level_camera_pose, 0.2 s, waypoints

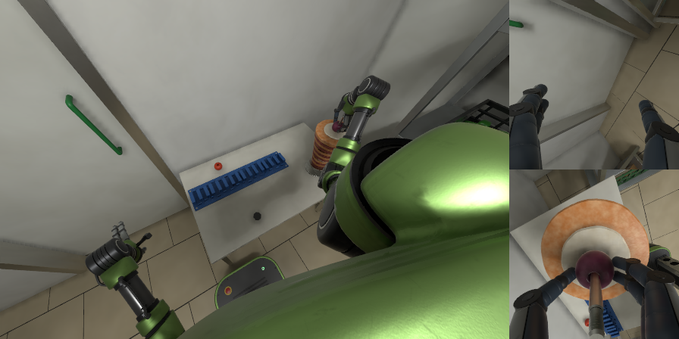R 408 562 644, 0 100 0, 17 0 -99, 48, tips 0 -32 145, 12 33 146, -12 32 147. L -508 739 159, -54 64 55, 45 77 -45, 126, tips 0 75 145, 12 -74 147, -12 -74 147. Base. Head -29 56. Camera 922, 0 83 56, 100 0 0
R602640411500600500517500401048t500500500i500500500m500500500 L373685290446564555545577455126t500500500i500500500m500500500 B500500500 E500500

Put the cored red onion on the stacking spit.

R602634411500600500517500401034i500499500m500499500
